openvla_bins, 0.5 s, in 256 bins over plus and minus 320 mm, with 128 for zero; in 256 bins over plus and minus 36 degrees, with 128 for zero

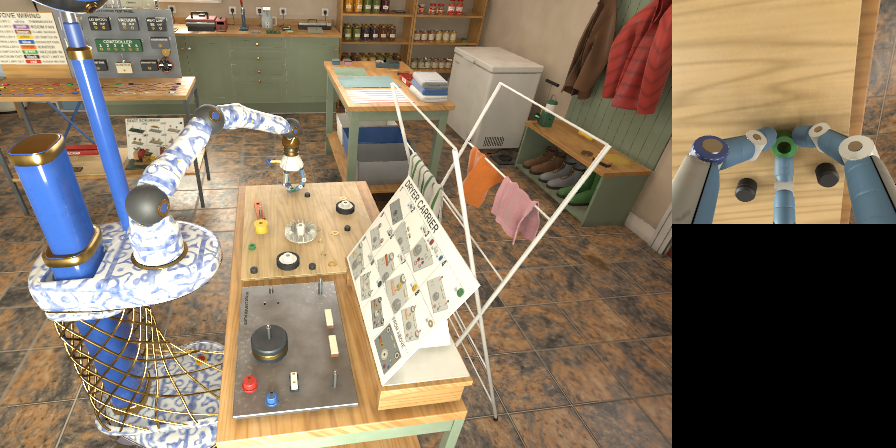R -177 -146 1665, -4 83 56, 44 -48 76, 18, tips 0 -16 146, 15 8 146, -15 9 146. Base. Camera 837, 4 -83 -56

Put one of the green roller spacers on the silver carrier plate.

134 129 101 127 143 138 5 128 127 128 128 129 128 128 128 128 128 128 128
